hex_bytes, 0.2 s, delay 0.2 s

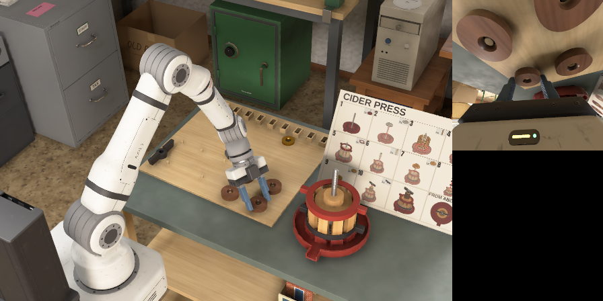R 29 1274 1257, 30 85 -44, 83 0 56, 52. Base. Camera 1303, -3 65 76, 100 5 0

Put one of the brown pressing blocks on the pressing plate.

6AC84669C80E7FE8149D6800800800
